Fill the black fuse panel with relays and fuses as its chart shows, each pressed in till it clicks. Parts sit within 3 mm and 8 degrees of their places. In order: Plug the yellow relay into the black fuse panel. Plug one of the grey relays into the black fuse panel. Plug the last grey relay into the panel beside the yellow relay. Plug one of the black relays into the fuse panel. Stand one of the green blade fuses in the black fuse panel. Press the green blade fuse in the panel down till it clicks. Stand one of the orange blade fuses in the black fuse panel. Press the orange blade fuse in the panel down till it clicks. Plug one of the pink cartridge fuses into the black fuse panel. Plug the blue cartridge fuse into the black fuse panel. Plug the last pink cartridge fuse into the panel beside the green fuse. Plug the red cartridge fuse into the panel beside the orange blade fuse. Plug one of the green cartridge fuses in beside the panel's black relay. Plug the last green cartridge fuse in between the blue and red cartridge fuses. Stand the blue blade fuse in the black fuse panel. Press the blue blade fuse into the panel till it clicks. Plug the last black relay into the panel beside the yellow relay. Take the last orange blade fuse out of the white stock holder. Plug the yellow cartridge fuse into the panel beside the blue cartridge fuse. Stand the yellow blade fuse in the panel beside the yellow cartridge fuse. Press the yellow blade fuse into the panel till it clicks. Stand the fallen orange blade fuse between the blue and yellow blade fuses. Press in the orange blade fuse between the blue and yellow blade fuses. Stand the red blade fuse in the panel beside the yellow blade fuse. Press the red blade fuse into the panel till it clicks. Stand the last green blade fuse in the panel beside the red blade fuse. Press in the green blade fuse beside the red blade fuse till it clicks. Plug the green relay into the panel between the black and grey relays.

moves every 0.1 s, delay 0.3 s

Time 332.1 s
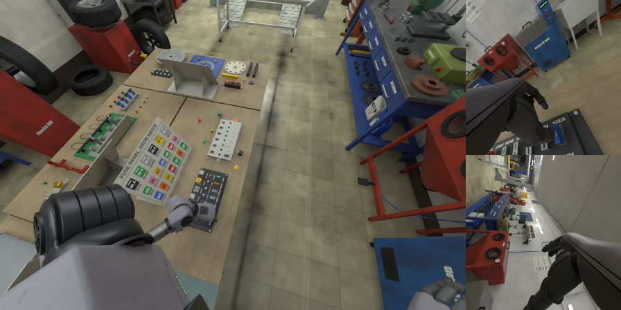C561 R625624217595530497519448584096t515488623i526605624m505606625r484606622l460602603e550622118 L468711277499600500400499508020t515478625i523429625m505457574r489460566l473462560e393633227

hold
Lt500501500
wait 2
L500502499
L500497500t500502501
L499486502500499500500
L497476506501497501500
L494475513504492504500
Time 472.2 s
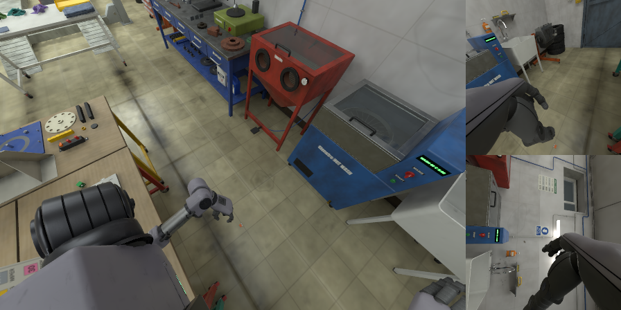C561 R626622216595530497519448584096t515488623i526605624m505606625r484606622l460602603e550620117 L488692274492594467400493505020t515478625i523429625m505457574r489460566l473463559e413645235

B511500500
B511500500
hold
hold
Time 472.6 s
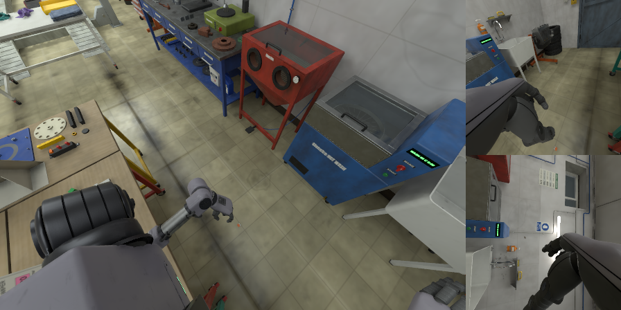C560 R627622222595530497519449584096t515488623i526605624m505606625r484606622l460602603e552620123 L489692279492594466400493505020t515478625i523429625m505457574r489460566l473463559e414645240

hold
hold
hold
hold
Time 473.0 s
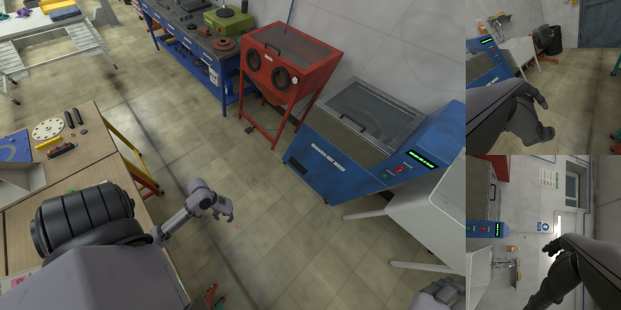C561 R628623217595530497519449584096t515488623i526605624m505606625r484606622l460602603e553622119 L490694275492594466400493505020t515478625i523429625m505457574r489460566l473463559e415646236

B500500499
B500500494
B500500489
B500500489
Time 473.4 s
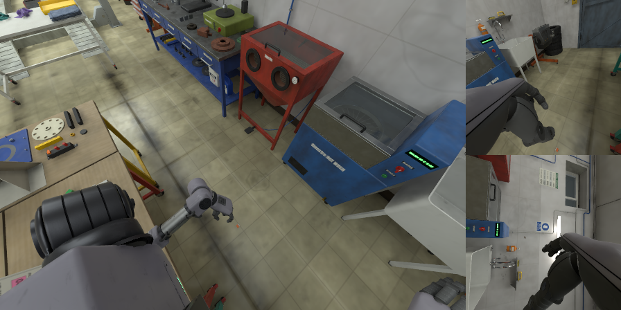C561 R628623218595530497519448584096t515488623i526605624m505606625r484606622l460602603e553622119 L490693275492594467400493505020t515478625i523429625m505457574r489460566l473463559e415646236

hold
hold
hold
hold
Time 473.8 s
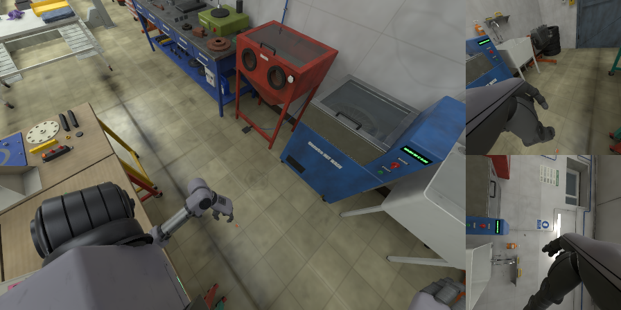C561 R626626215595530498518448584096t515488623i526605624m505606625r484606622l460602603e552625116 L488697272492594466400493505020t515478625i523429625m505457574r489460566l473463559e413649233

hold
L502510504502498500500t500498499i500502500
L504521508504496499500t501495499i500503500
L507532512506494498500t501488498i499509498m500500498r500499498l500499499
L508540515507493498500t500500501i500501500m500499500r500500501l500500501
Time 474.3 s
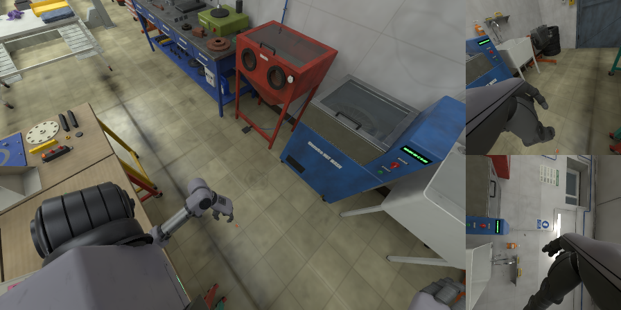C561 R626626215595530498518449584096t515488623i526605624m505606625r484606622l460602603e552625116 L488697272492594467400493504020t515478625i523429625m505457574r489460566l473463559e413649233

L510544517508493498500r500500501l500500501
L510545518509492498500m500500501
L510545517509492498500t500502500
L510546517509491497500
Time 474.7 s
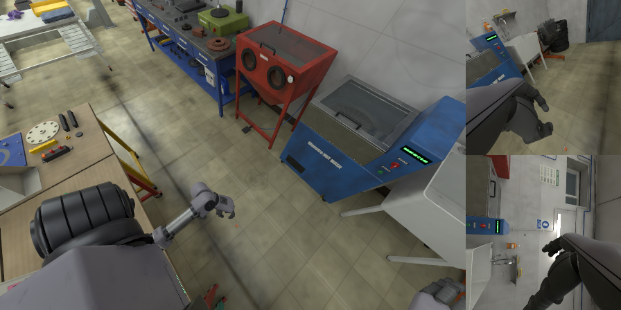C561 R626626215595530498518449584096t515488623i526605624m505606625r484606622l460602603e552625116 L491712278497596474400495495012t515472624i522434625m505456574r489460566l473463559e415650233

L510546517509491497500
L510545518509492498500
L510544517509492498500
L510542516509492498500
